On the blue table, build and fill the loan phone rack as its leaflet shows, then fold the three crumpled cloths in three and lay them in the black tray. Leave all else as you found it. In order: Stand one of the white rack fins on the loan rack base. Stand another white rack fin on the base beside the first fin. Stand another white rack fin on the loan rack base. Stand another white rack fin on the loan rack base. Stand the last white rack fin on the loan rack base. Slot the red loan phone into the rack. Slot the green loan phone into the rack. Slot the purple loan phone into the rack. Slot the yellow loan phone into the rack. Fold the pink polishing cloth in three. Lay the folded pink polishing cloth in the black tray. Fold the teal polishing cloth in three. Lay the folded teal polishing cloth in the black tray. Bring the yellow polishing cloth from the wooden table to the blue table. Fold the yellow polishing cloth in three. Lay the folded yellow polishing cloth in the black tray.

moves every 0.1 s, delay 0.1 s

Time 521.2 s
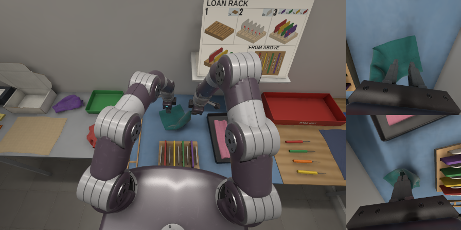C558 R530682366491598517490516402002e539565320 L494700384502600507512493599029e477592333 E505557

R504515504501500507500
R503516503501500508500
R503516503501500507500
R503512503501500506500
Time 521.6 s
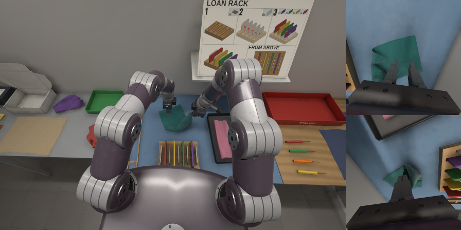C558 R532690368480596517487515402002e544572323 L494700384502600507512493599029e477592333 E505557

R502508502500501505500
R500504500
hold
L499499499
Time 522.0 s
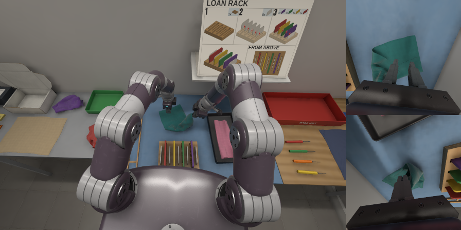C558 R532693369475595518485514402002e547577325 L494700384502600507512493599029e477592333 E505557

R500499499
hold
hold
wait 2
R503500498
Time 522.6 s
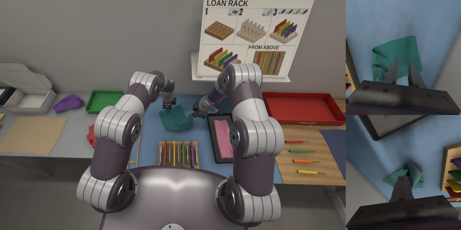C558 R532693369475595518486514402002e547577325 L494700384502600507512493599029e477592333 E505557

R507501497 L500500499
R511502496499499500500 L503501498500502500500
R513503495 L507501497500505500500
R514503495499500500500 L510503496500508501500
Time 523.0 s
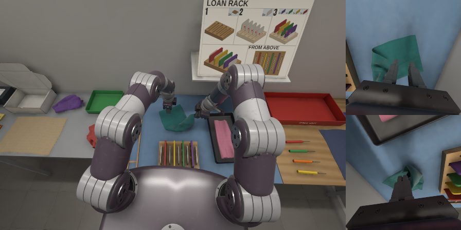C558 R536694368475595516486513402002e549578325 L495700384502600507514493599029e478592333 E505557

R514503496499500499500 L512504496500510501500
R514503496499500499500 L513504496500510500500
R514502496499500500500 L514505495500510500500
R513503495498500500500 L514505495500510500500
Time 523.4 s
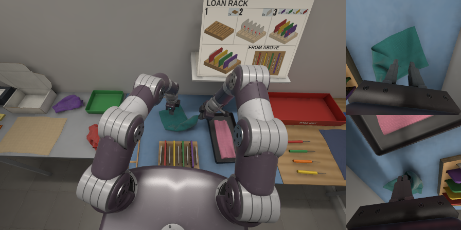C558 R542696367475596515486512402002e553579325 L500702382502600506529493596029e481594332 E505557

R513503495 L513504495500510500500
R514503495499500499500 L513504495500510501500
R514503495 L513505495500511501500
R511502496499499500500 L513505496500511500500
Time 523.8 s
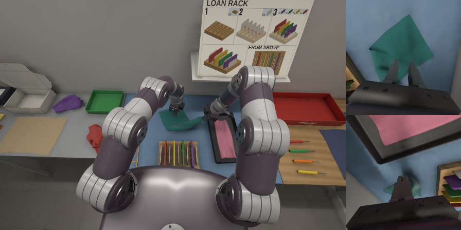C558 R548698365475596513486510401002e557580326 L506705380501600506543494590029e484597332 E505557

R507501497 L513504495499510500500
R503500498 L510503496500508500500
R501500498500500499500 L507503497500506500500
L504501497500504500500
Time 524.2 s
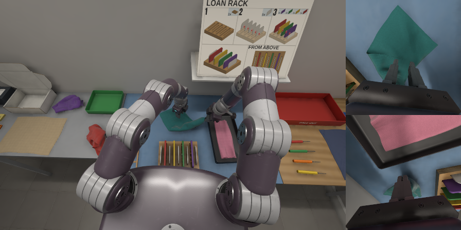C558 R551698364475596512487509401002e560581326 L511707379502600505556495583029e487600331 E505557

hold
L499499499
hold
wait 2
L502502500499501501500
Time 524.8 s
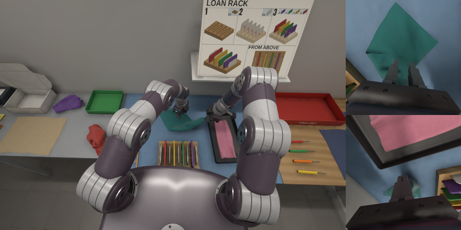C558 R551698364476596512487509401002e560581326 L512707379502600505558495582029e488601331 E505557

L505505500498502501500
L508508501497504502500
L511510502496505503500
L511511502496505503500
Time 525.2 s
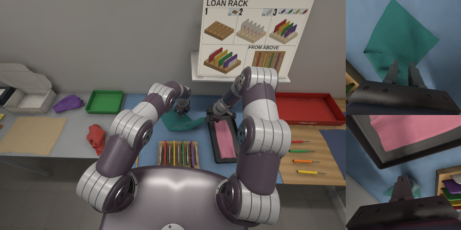C558 R551698364476596512487509401002e560581326 L514710379500600502560499580029e490606332 E505557

R499499499 L510511501497505502500
L506510500498503501500
L502510499
L500509499
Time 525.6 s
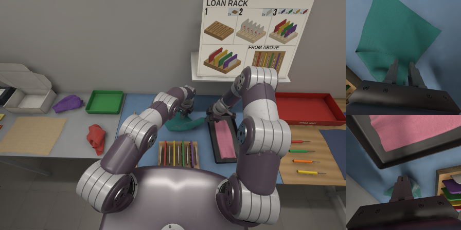C558 R551698364476596512487509401002e559581326 L518715380496600496566505575029e492618332 E505557

Re500501502 L500506499e500508502
L499503499e501503501
Le500502501
hold
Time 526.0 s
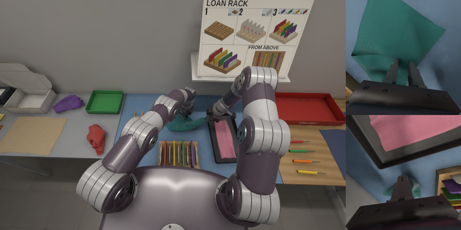C558 R551699364476596512487509401002e560581326 L519718380496600496565505575029e493621332 E505557

hold
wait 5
L499499499500501500507
L499499500
L500500500500500500500
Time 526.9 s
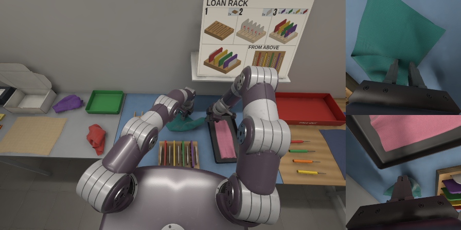C558 R551698364476596512487509401002e560581326 L519718380496600496566505575029e493621332 E505557

hold
L499498499
hold
hold
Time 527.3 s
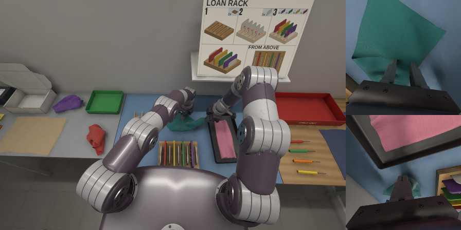C558 R551698364476596512487509401002e560581326 L519718380496600496566505575036e493622332 E505557

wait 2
L499500499
L499501499
L499501499
hold
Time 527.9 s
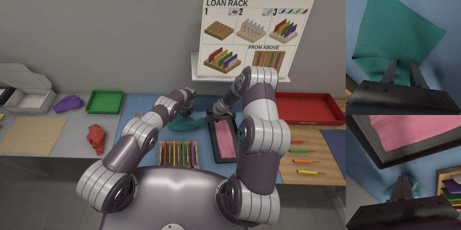C558 R551698364476596512487509401002e560581326 L519718381496600496566505575036e493622332 E505557

L499500498
L499500498
hold
hold
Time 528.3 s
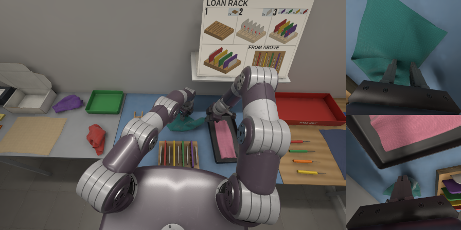C558 R551698364476596512487509401002e560581326 L519719380496600496566505575036e493623332 E505557

hold
L499500499
L499502499
hold
L499500498
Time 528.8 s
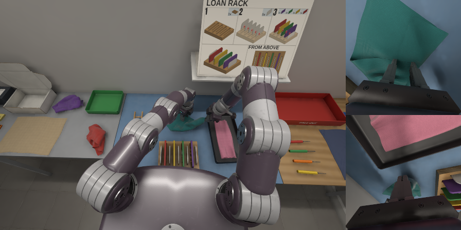C558 R551698364476596512487509401002e560581326 L519720381496600496566505575036e492624332 E505557

hold
L499501498
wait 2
R499499499
R497499497 L497501496 B502498500
R495499494 L494501493 B505496500
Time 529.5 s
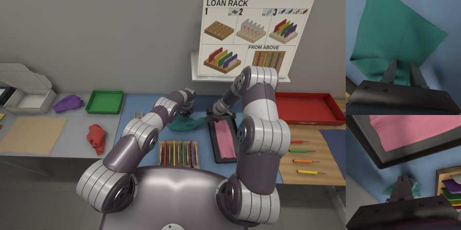C558 R551698364476596512487509401002e560581326 L519720381496600497566505575036e493624332 E505557

R494499493 L493501492 B507494500
R493500493 L492501492 B508494500
R494499493 L493501492 B507494500
R496499495 L494501494 B505496500
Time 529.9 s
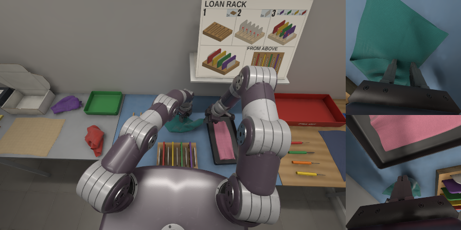C558 R548698362476596512487509401002e558580325 L516720378496600497566505575036e492619332 E505557

R497499497
L498501497
R498498499500500500500
R499499499 L498501498
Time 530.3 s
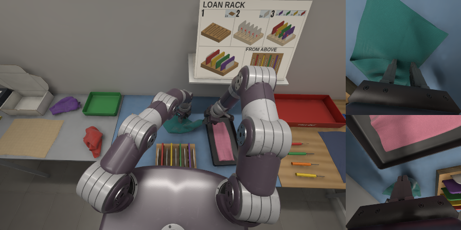C558 R547698360476596512487509401002e557579325 L515720377496600497566505575036e492617332 E505557

hold
hold
hold
L499499499500500500496
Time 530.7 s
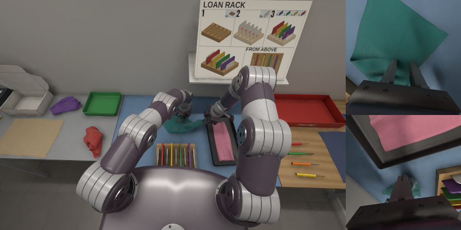C558 R547698361476596512487508401002e557579325 L515720377496600497566505575036e492617332 E505557

hold
L500501500500500500496
L501501501
L501501501500500500496
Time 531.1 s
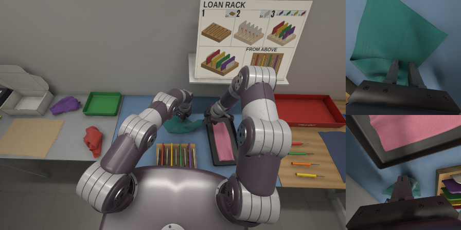C558 R547698360476596512487508401002e557579325 L516720377497600497566505575028e492617332 E505557

hold
L500501500500500500496
L501501501
L501501501
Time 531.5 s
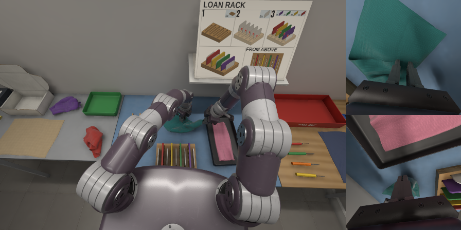C558 R548698361476596512487509401002e557579325 L516720378497600496566505575021e492619332 E505557

L500501500
hold
hold
L499501499500500500508
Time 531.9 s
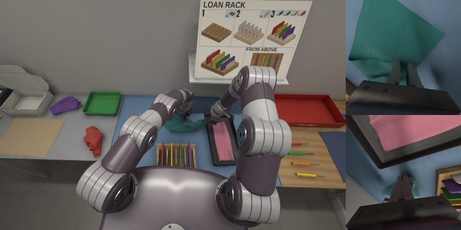C558 R548698361476596512487509401002e557580325 L517720379496600496566505575021e492620332 E505557

L498500498500500501500
L497500497499500501508
L496500495
L496501495
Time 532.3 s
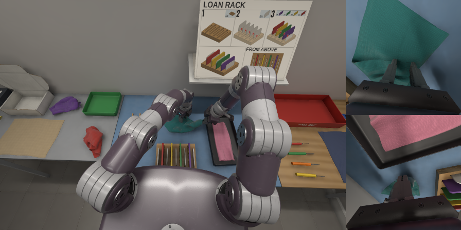C558 R547698361476596512487508401002e557579325 L516720378496600495566506575036e492619332 E505557

L497501496502500499500
L498501497503500497500
L498502498502500498500
hold
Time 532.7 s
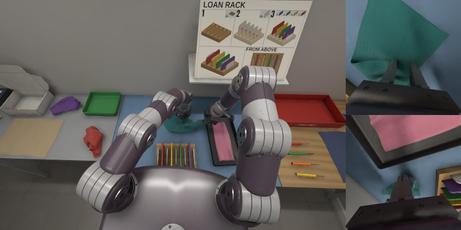C558 R547698361476596512487508401002e557579325 L516720377499600499566502575036e491616332 E505557

hold
L499501499500500500496
hold
L499502500499500501493
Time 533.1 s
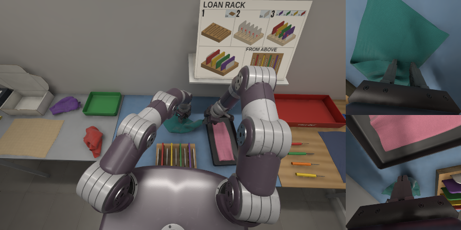C558 R547698361476596512487508401002e557579325 L516720377499600499566502575033e491615332 E505557

L500502501
L501502501500500500496
L501501501
L501501501500500500496
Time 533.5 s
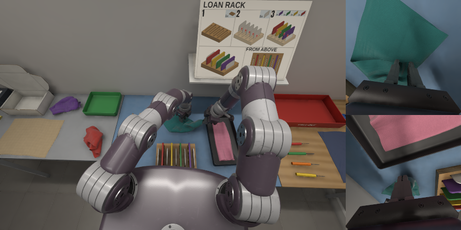C558 R548698361476596512487509401002e557580325 L516720378498600498566502575025e492617333 E505557

L501502501
L500502500500500500497
L500502500
hold
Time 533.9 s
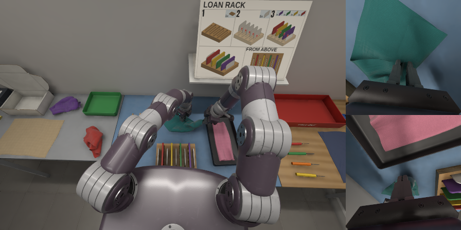C558 R548698361476596512487509401002e557580325 L517720379498600498566503575018e492618333 E505557

hold
L500502499501501500496
L500501500
L500502501500500501493
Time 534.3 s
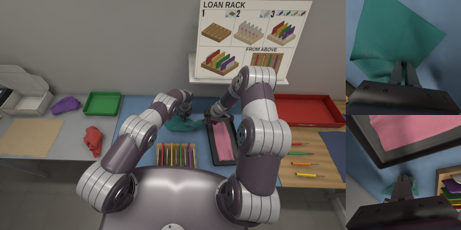C558 R548698361476596512487509401002e558580325 L517720379498600498566503575015e492618332 E505557

L501502501499500501493
L502502501500500500495
hold
L501502501
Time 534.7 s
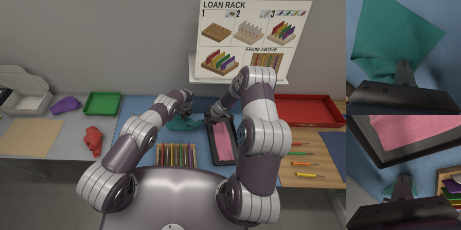C558 R548698361476596512487509401002e558580325 L518720380497600498566503575003e492620332 E505557

L500502500
hold
hold
R501499498 L496497497502499499500
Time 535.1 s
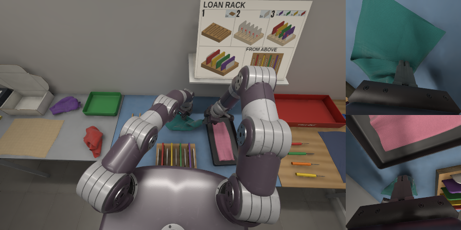C558 R548698361476596512487509401002e557580325 L518720380497600498566503575003e492621332 E505557

R502498497500500499500 L493492494503498498500
R502497497499500498500 L491488493504497497500
R501496496 L490485492504496497500
R500496495500500498500 L488484491503495498500
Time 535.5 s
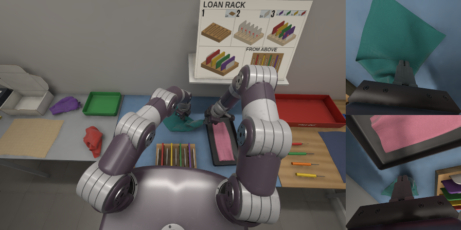C558 R548698360477597510487508401002e557579324 L515716378501600503563497577003e491611332 E505557

R499495496500500498500 L486483491501495499500
R496493496500500498500 L484482492501494500500
R494491496500500498500 L482481492501492500500
R491489496500500498500 L479479491500491499500
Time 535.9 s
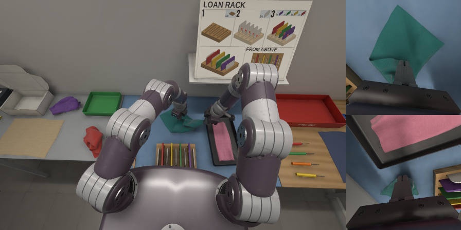C558 R548695358480597511487508401002e556576324 L509709375502600506556494583003e488599331 E505557

R489487495500500497500 L477477490500490499500
R487484496 L475476490500489500500
R485482496501500498500 L474475490500489500500
R485482495500500497500 L474474490500489500500
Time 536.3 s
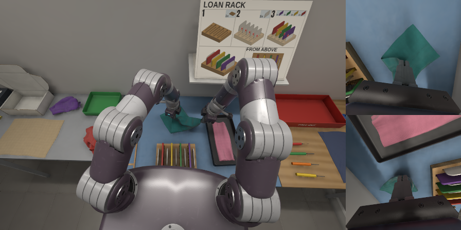C558 R543689357483598511487509401002e552570322 L499699371503600508542492590003e482586329 E505557

R485481495500500497500 L475473490500490499500
R484481495501500498500 L476473490500491499500
R484481495501500498500 L478473490500492500500
R484480494500499497500 L478473490501493500500
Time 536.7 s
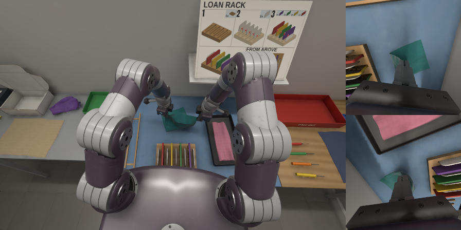C558 R536681355488598512487510401002e546563318 L488688367503600509529491595003e475574324 E505557

R483478495501499497500 L478473491501494500500
R482477495501499497500 L479472491501494501500
R481476495501499497500 L480471491501494501500
R482476495501499498500 L481471491501495500500
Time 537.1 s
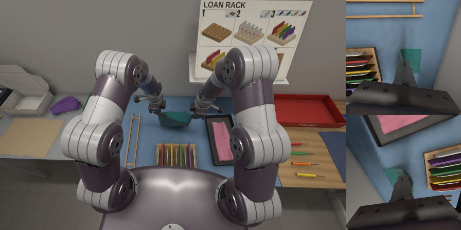C558 R529672354492599513489512401002e540556312 L479676363502599511520488597003e469563318 E505557

R483476494501499498500 L481471492501496500500
R484476495502499498500 L483471492501496501500
R486476496 L486472492501497501500
R488476495501500499500 L487473493501498500500
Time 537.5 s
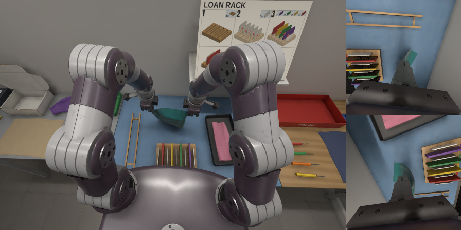C558 R522661352496599516491515402002e535549304 L471663360501599514513486598003e463553309 E505557

R489477495501500499500 L489474493501498500500
R490477496501500499500 L490474493501498500500
R491477497501500499500 L490475493501499500500
R492478496501500500500 L491476494501499500500
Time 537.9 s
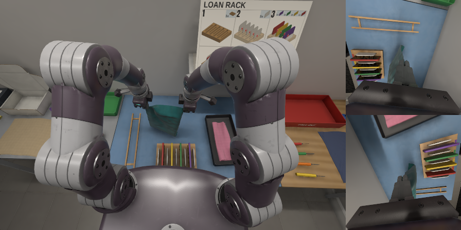C558 R517651351497599517491517402002e534544297 L466652357501599516511484598003e460546300 E505557

R493478496502500500500 L492476495501499500500
R494479497 L493477495502499500500
R494479497 L494479494
R494479497501500500500 L495480495501499500500
